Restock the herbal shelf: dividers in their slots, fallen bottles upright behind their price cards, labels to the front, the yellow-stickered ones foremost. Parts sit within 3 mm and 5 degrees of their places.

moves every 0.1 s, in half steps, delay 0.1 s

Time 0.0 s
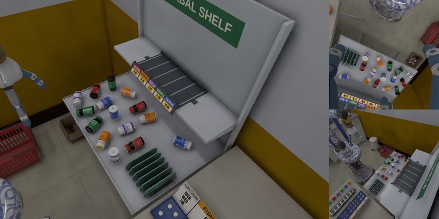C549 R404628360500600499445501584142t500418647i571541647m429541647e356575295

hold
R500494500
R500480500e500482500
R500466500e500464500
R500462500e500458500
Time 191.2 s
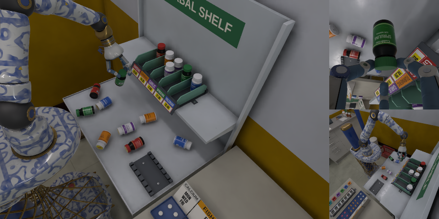C549 R463681461538590481582476551048t500474646i527516648m467519647e395584421

R566406451498460493500
R574406454498460493500
R578410458499458494500
R584418463501458493500
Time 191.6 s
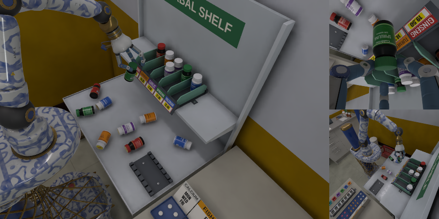C549 R478660450546589494561473575048t500474646i527516648m467519647e397573402

R593428468501454493500
R600440473501452493500
R607466479504450493500
R611490485504448493500
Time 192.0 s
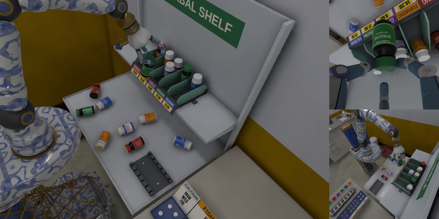C549 R499646444549586512530471591048t500474646i527516648m467519647e402570392

R600508494504456493500
R581520502504468495500
R554522510503482497500
R529518516
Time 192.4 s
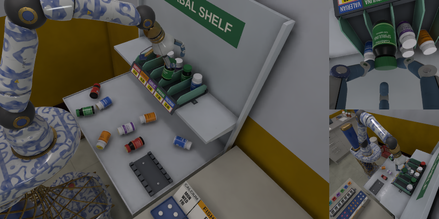C549 R519648443546584527502468595048t500474646i527516648m467519647e417575393

R510510510501498498500
R502504504
hold
hold
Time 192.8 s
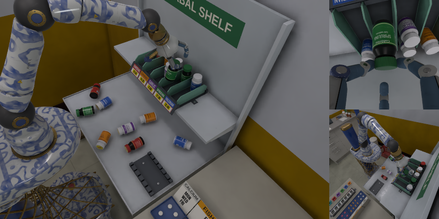C549 R522650445546584529500468595048t500474646i527516648m467519647e421577394

hold
hold
R503510503504500495500
R508522506506500489500
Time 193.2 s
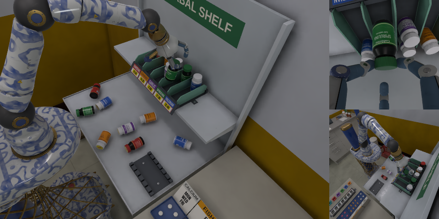C549 R522650445547583529500467594048t500474646i527516648m467519647e421577394

R513538513508500481500
R516552515510502475500
R515552513511502478500
R512546510507500485500
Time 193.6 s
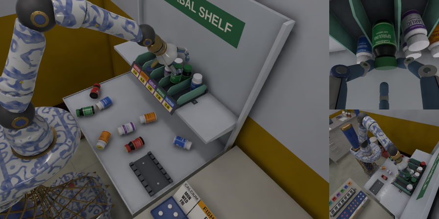C549 R525660448559574534495461592048t500474646i527516648m467519647e422578394

R508532506504500493500
R502520501
R500510500
hold
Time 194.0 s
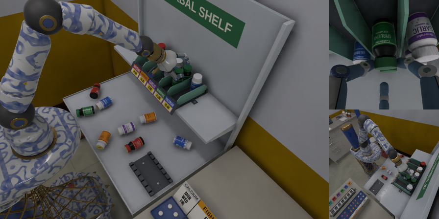C549 R527666449562570536493460591048t500474646i527516648m467519647e426580394

hold
Rt500499500i498498499
Rt500499500i500499500
Ri501500500m499501500
Rt500499500i502501500m498501500
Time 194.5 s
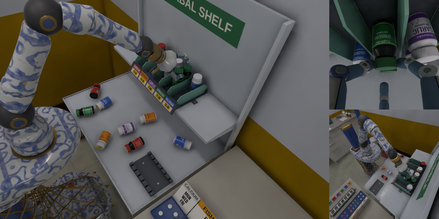C549 R527666449562570536493460591049t500473646i528517648m467519647e426580394

Rt500498500i502501500m497502500
R500500500t500497500i503501500m497502500
Rt500492500i505502499m496502500
Rt500492500i503501499m498501500
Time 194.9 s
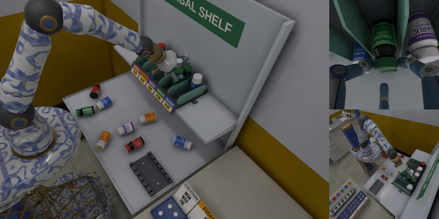C549 R527666449562570536493460591054t500471646i530518648m465520647e426580394

Rm501499500
Ri500500499m503498499
Rm504498499
R498496499m503498500
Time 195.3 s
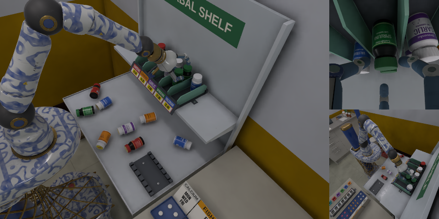C549 R527666449562570536493460591061t500463646i533519647m465520647e426580394

R496488499
R491480492500502500500
R481484476500504503500
R469494456502508504500
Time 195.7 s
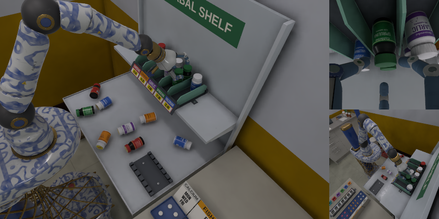C549 R526664448562570535493460591059t500463646i532519646m467519647e424579394

R456512430502514507500
R449530411504520511500
R452546404505524512500
R457558398505526512500
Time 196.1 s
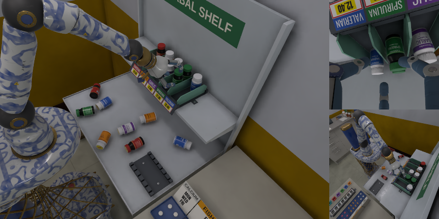C549 R516666434562572531505457590059t500463646i532519646m467519647e417573387

R464566398505526512500
R475572402505528512500
R493584411507532514500
R510594425508534512500e575532471
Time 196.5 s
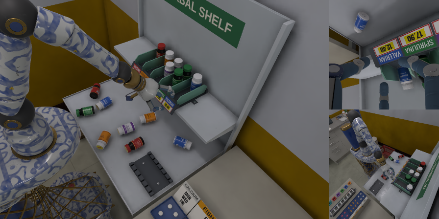C549 R508680412561576522527454585059t500463646i532519646m467519647e418572377

R528602443510534510500e593548481
R544604459510534510500e598564497
R556604476508532509500
R561602483509532508500
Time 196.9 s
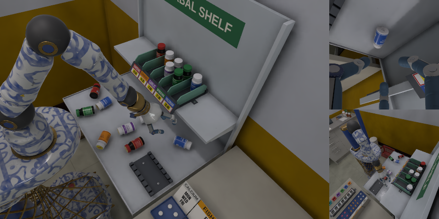C549 R513702399559580512551451571059t500463646i532519646m467519647e438583373

R560590490508528506500
R552572493507522504500
R535550498506514502500
R521528499504508501500
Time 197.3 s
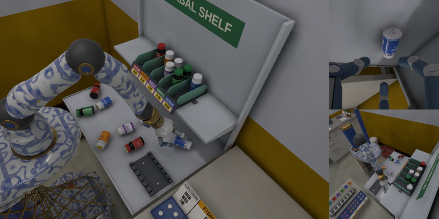C549 R525723395557582505567451555059t500463646i532519646m467519647e454599376

R510510500
R504502501
hold
hold
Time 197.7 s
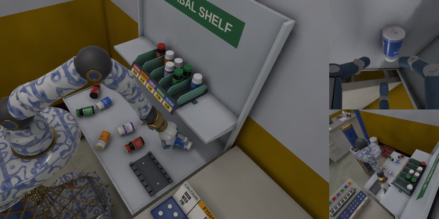C549 R528727395556583504570450551059t500463646i532519646m467519647e457603377

R510496498500500497500
R521494494501500493500
R530488491502500491500
R535484495504500493500
